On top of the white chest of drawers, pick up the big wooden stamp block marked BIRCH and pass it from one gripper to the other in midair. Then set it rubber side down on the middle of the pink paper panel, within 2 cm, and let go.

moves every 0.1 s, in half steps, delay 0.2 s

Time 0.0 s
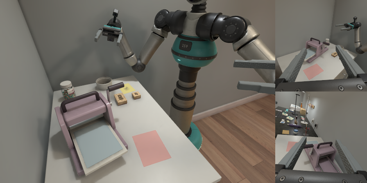C533 R466543409498511401402479499080e498597470 L556544331407507536534484593080e631575363

hold
R500506500 L495504504498502499500
R501516503503500499500 L489512512496504495500
R503534506509500496500 L475524525490508493500
R505554512514502494500 L460538540484512487500
R507576517519502494500 L449548552480516482500
R508596523522502493500 L444554558476518481500
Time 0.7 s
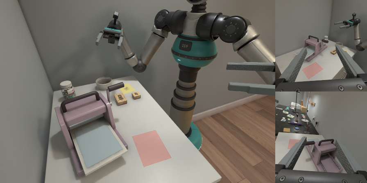C533 R467550411498517402402481499080e501599473 L551549336410515540539488591080e630575363

R508608527523502492500e551524557 L440558561475520480500
R509614530525502491500e553520567 L440560561474522477500
R511618531525500491500 L442558562476520478500
R510616528527500492500 L443558560475520480500
R510614524528502490500 L441558559475520480500
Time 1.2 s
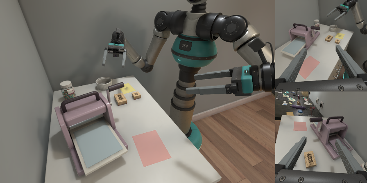C533 R469579418498538408401488497080e515605487 L535564352424543550554499584080e625573359

R510612519531502489500 L441558559475520480500e435504481
R509594509531502489500 L446554555476518481500e430510487
R505570498527502492500 L448550549478516481500
R504544493519502494500 L461538538483514486500
R502522492512502495500 L475524525489510492500
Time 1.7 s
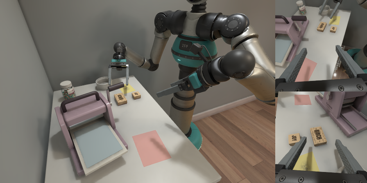C533 R471605421501561421400498497080e521606493 L519579367444567549569505572080e608574354

R500508496 L488512514496504495500
R501502498503500499500
hold
L500500500
R500500500500500500494
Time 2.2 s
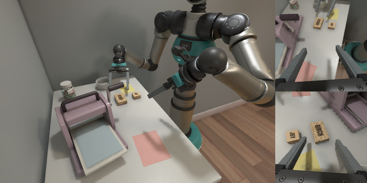C533 R471609420502566424400500498080e520606493 L516583371450572548573505568080e603574354

R499500497500498500500
R500502496502494501500
R500504491504490500500
R501508485508484502500
R502516476510480503500
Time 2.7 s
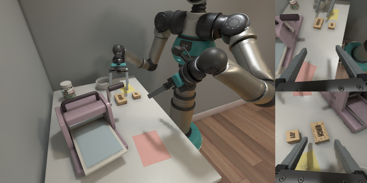C533 R472609419506567426400500492074e518605492 L516583371449571548573505568080e603574354

R503528465511478501500
R505530466509482500500
R503524472504488500500
R504514484
R503508490
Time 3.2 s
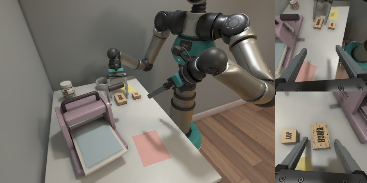C533 R472615412516572433403500477074e510604487 L516583371449571548573505569080e603574354

hold
hold
R498500499502500501460
R500500500502500501460
R500500500500500500460
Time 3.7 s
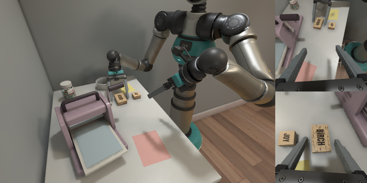C533 R473617410516573433403500477069e511604487 L516583371449571548573505569080e603574354

R500500500498500499460
R500500500500500500460
R500500500500500500490
R500500500500500500490
R500494500500498500490
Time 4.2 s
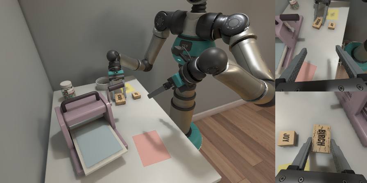C533 R473617410516573433403500477047e511604487 L516583371449571548573505568080e603574354

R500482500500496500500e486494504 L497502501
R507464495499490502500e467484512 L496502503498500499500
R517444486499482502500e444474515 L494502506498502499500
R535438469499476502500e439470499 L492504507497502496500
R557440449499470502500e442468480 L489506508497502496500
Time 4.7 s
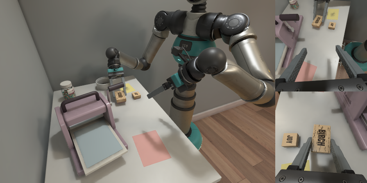C533 R474609409520573434405499469047e503600488 L515583372450572548573505568080e602574354

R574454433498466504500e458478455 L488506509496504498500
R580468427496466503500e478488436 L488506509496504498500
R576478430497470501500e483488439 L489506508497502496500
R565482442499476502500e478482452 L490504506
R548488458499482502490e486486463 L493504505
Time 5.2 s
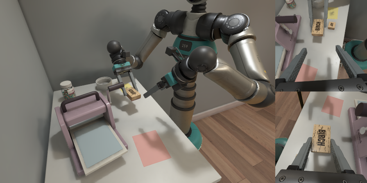C533 R493598392537573442418497443044e493595476 L512585374453575547575505566080e597574353

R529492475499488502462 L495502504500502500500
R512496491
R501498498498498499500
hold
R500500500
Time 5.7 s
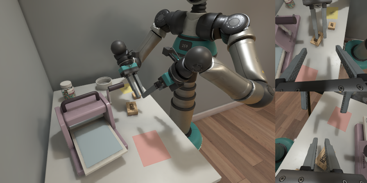C533 R501596386542573446424496435010e491592470 L511585375454575548576505565080e596575354

R500500500500500500540
R498498504500504500540
R494498506502508501540
R491496513504514500540 L501500498
R486494522504522500540 L502500496498500499500
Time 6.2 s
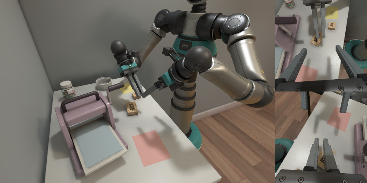C533 R500596387540573445422496437020e492593471 L511585375454575548576505565080e596575354

R478492532504530500540 L505500496
R474494540507534499540 L505498496498500499500
R474502545507538499533 L506498494498500499500
R475510543507538499500 L506498494496500498500
R477518535509538500500 L505500496
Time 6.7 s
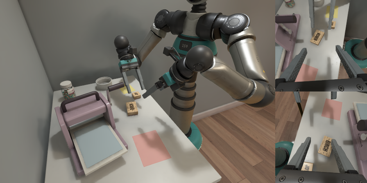C533 R494595396524576440408499461065e493594480 L512585374455576547576505565080e597574353

R478528524509536500500 L503500495498500499500
R484536512506532501500 L505500496498500499500
R490538501504526500500 L505498496
R496532495504518500500
R497522494504512500500
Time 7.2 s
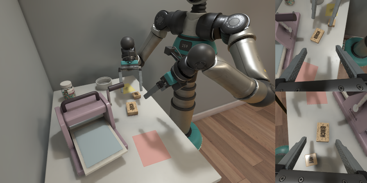C533 R489603401505580440400500491080e498598487 L513585373455577545576506565080e597573353

R499510497502506501500
R500504500
hold
hold
R500508491500500500494
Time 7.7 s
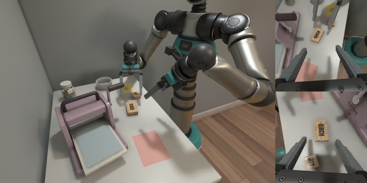C533 R489606400502581441400500497080e500599487 L513585372455577545576506565080e597573353

R500518484
R501532473e531518476
R500544466e549528463
R502542467e548524465
R502532476e530512478 L500500500
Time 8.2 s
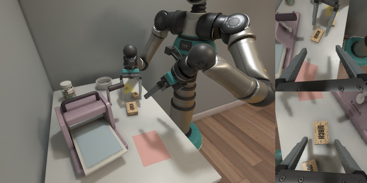C533 R489614394502581441400500497074e506602482 L513585372455577545576506565080e597573353

R500520487e518506487
R499512493e515506490
Re510504494
hold
hold
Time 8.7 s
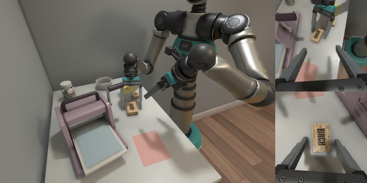C533 R489618391502581441400500497074e512605478 L513585372455577545576506565080e597573353

R500500500500500500460
R500500500500500500460
R500500500500500500460
R500500500500500500460
R500500500500500500460
R500500500500500500490
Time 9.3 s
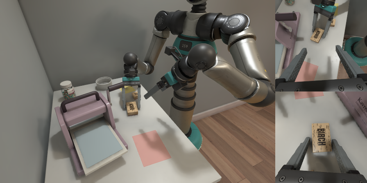C533 R489617391501581441400500497051e512605478 L513585372455577545576506565080e597573353

R500500500500500500490
R500500500500500500490
R500494500500498500500
R502486501500494500500
R504472497499488502500
R506460497497480501500
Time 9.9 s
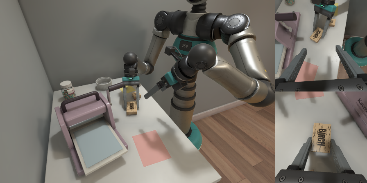C533 R489616391503581441400500495047e511604477 L513585372455577545576506565080e597573353

R511452492496474500500
R518454487496468500500
R527460483496462503500
R531468480496460503500
R534476480495462502500
